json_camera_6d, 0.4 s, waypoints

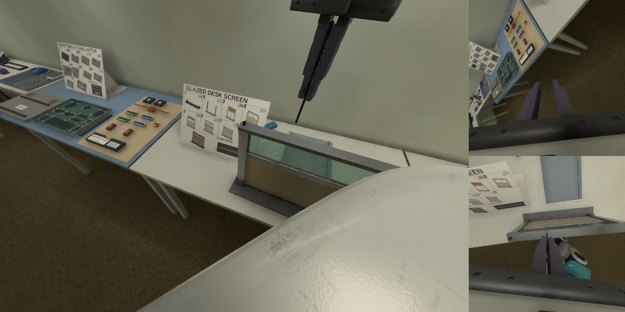R 148 -129 314, 0 64 77, 78 49 -40, 4. L -506 90 219, -19 1 98, 54 84 10, 27. Base. Head -28 50. Camera 584, 0 -64 -77
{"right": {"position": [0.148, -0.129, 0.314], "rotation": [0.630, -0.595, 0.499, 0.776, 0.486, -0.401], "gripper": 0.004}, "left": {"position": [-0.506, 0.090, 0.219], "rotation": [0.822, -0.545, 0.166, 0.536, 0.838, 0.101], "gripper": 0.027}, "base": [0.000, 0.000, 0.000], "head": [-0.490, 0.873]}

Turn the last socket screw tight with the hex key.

{"right": {"position": [0.147, -0.129, 0.314], "rotation": [0.630, -0.595, 0.499, 0.776, 0.488, -0.399], "gripper": 0.000}, "left": {"position": [-0.507, 0.090, 0.219], "rotation": [0.821, -0.546, 0.167, 0.536, 0.838, 0.099], "gripper": 0.027}, "base": [-0.008, -0.001, 0.174], "head": [-0.487, 0.873]}
